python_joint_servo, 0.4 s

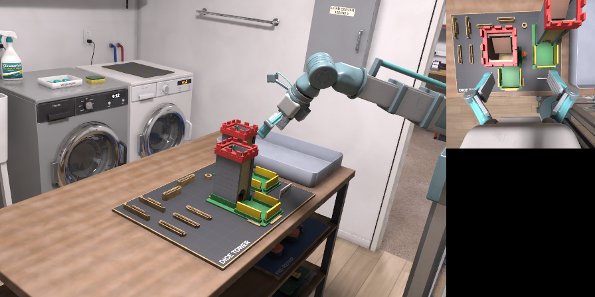R joints 48 104 78 79 -20 -80 40, 451 -563 240, 0 -52 -86, -100 -2 0, 96. Torso joints 643. Base. Camera 1447 -46 609, -77 -52 -36, -59 80 10
arm.servo_j([0.839, 1.818, 0.078, 0.079, -0.354, -1.404, 0.701])
arm.gripper.move(0.096)
torso.move(0.643)
base.move(0.000, 0.000, 0.000)

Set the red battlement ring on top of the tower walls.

finish()
